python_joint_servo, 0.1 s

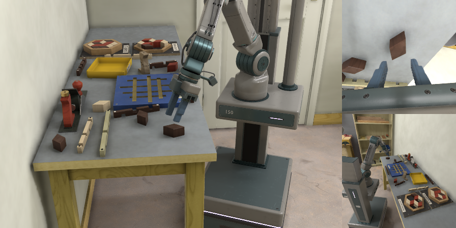R joints 34 27 32 96 -41 45 62, 634 -155 74, 32 -29 -90, 70 72 2, 46. Torso joints 335. Base. Camera 1702 238 648, -84 -31 -45, -34 94 -2
arm.servo_j([0.591, 0.466, 0.552, 1.679, -0.710, 0.793, 1.083])
arm.gripper.move(0.046)
torso.move(0.335)
base.move(0.000, 0.000, 0.000)

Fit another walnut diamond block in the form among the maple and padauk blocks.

arm.servo_j([0.585, 0.472, 0.544, 1.688, -0.719, 0.780, 1.093])
